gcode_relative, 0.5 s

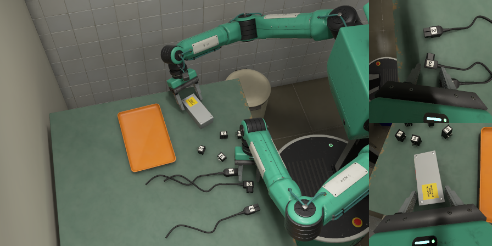R 649 -175 27, -25 51 -82, 90 44 -1, 75. L 492 179 34, 7 42 -90, 98 -18 -1, 51. Camera 800 859 1577, -6 -52 -85, -99 14 -1

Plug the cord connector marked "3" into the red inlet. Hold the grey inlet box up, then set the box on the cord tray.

T1 G91 G1 X-2.1 Y4.2 Z-6.2 A-0.1 B0.2 C-0.5 S72.0
T2 G91 G1 X0.0 Y3.6 Z-7.8 A-0.1 B-0.4 C0.1 S48.0
